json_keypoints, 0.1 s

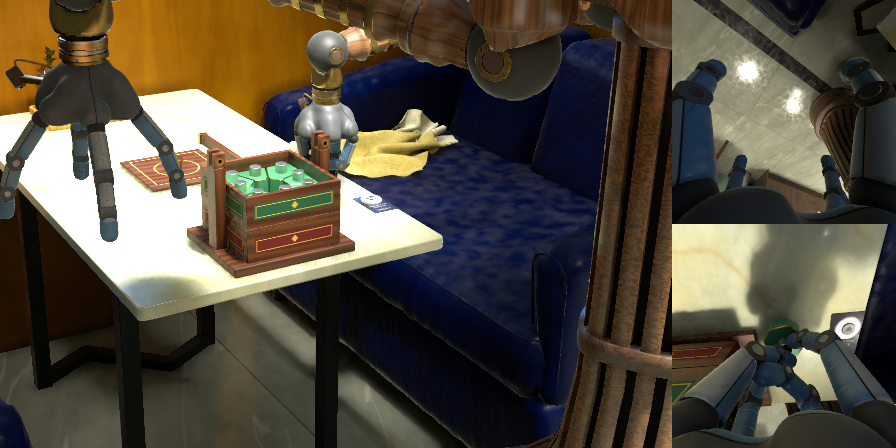R 644 -225 59, 0 0 -100, -98 -18 0, 0, tips 0 11 160, 19 0 178, 0 -25 113, -18 0 178. L 489 643 358, 0 0 -100, 77 -64 0, 195, tips 0 110 179, 110 0 179, 0 -110 179, -110 0 179. Base. Camera -433 1657 895, 45 -80 -39, -87 -49 2
{"right": {"points": [644.7, -225.0, 178.8, 654.2, -223.0, 58.8, 634.6, -226.7, 58.8], "thumb": [0.0, 11.0, 160.2], "index": [18.6, 0.3, 178.2], "middle": [0.1, -24.6, 112.8], "ring": [-18.2, 0.1, 177.8]}, "left": {"points": [489.7, 642.6, 478.0, 571.8, 573.8, 357.5, 406.8, 712.2, 358.6], "thumb": [0.0, 109.7, 178.9], "index": [109.8, 0.0, 178.8], "middle": [0.0, -109.8, 178.8], "ring": [-109.8, 0.0, 178.8]}, "base": [0.0, 0.0, 0.000]}

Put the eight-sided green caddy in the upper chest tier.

{"right": {"points": [645.1, -226.0, 198.9, 654.7, -223.9, 78.9, 634.9, -227.6, 78.9], "thumb": [0.0, 13.1, 158.4], "index": [7.2, 0.1, 172.2], "middle": [0.1, -25.8, 113.1], "ring": [-6.4, -0.4, 171.1]}, "left": {"points": [489.5, 642.5, 478.1, 571.6, 573.7, 357.6, 406.6, 712.2, 358.7]}, "base": [-0.1, 0.0, 0.000]}
